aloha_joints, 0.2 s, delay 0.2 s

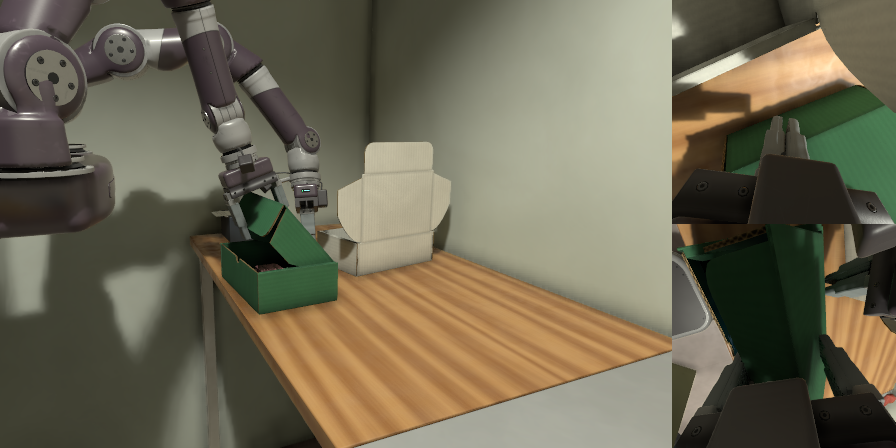R joints -36 26 28 105 -59 17 2, 416 0 134, 32 -7 -94, 95 2 32, 79. L joints -9 58 12 72 28 42 -36, 529 44 74, -6 -31 -95, -39 -87 31, 6. Torso joints 749. Base. Camera 124 -873 323, 45 87 -20, 89 -45 1
[-0.155, 1.015, 0.212, 1.255, 0.492, 0.738, -0.636, 0.06, -0.626, 0.451, 0.483, 1.824, -1.032, 0.294, 0.031, 0.84, 0.749, 0.000, 0.000, 0.000]

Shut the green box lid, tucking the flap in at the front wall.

[-0.155, 1.014, 0.210, 1.256, 0.491, 0.741, -0.635, 0.09, -0.508, 0.745, 0.058, 1.960, -0.106, 0.293, -0.987, 0.81, 0.747, 0.000, 0.000, 0.000]
